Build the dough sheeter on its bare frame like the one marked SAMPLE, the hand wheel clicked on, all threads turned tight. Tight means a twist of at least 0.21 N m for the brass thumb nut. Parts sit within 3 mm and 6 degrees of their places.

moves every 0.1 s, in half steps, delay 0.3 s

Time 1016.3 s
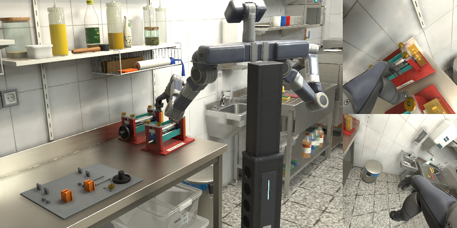C516 R679608783500600500467500594070t515504624i524589626m506589625r490541565l478539559e691623722 L485651808500600500580500440051t518481624i524416625m507415625r490460566l479461560e500628718

L512500503t500510500e497494505
L513500501t500510500
L514500496t499511500
L516500493t499511500
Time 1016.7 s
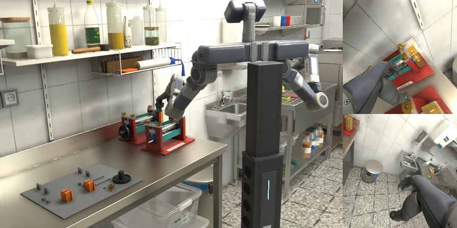C516 R679608783500600500467500594070t515504624i524589626m506589625r490541565l478539559e691623722 L486651810500600500580500440054t517485624i524416625m507415625r490460566l479461560e501627719

L515500490t498512500
L514500487t496512499
L511500485t494512499
L508500482t493512499
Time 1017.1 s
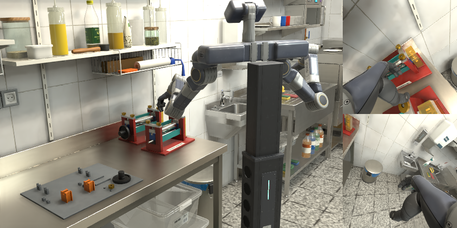C516 R679608783500600500467500594070t515504624i524589626m506589625r490541565l478539559e691623722 L489651811500600500580500440056t519487625i524416625m507415625r490460566l479461560e501626720

L507502481t492511499
L501500482t492506499
L497500485t494501499
L496500486t495497500
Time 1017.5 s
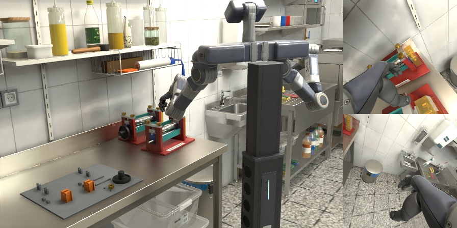C516 R679608783500600500467500594070t515504624i524589626m506589625r490541565l478539559e691623722 L491651809500600500580500440066t518497624i524416625m507415625r490460566l479461560e502627719

L496500486t497495500
L494500487t498493500
L490500490t499492500
L487498490t499491500
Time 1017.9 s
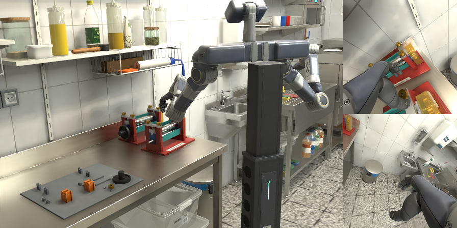C516 R679608783500600500467500594070t515504624i524589626m506589625r490541565l478539559e691623722 L491651806500600500580500440069t512500624i524416625m507415625r490460566l479461560e502629717

L483498490t499490500
L481500493t497489500
L479500497t496487500
L475498499t494485500
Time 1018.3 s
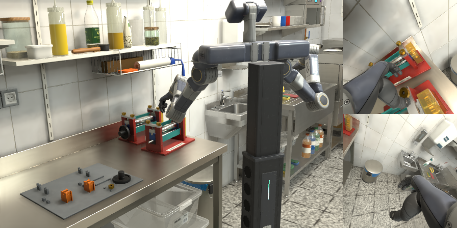C516 R679608783500600500467500594070t515504624i524589626m506589625r490541565l478539559e691623722 L491651804500600500580500440067t516498624i524416625m507415625r490460566l479461560e502629716

L474498501t494483500
L497502498500500500500t493480500
Lt492477499
Lt493478499
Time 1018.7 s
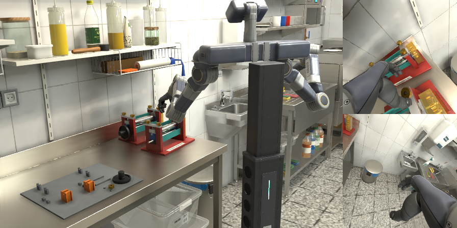C516 R680608783499600500467500594070t515504624i524589626m506589625r490541565l478539559e692623722 L490651804501600500580499439070t518501624i524416625m507415625r490460566l479461560e501629715

Lt494479498
Lt495478498
Lt495477498
L487498499t497489500i499505500m500504500
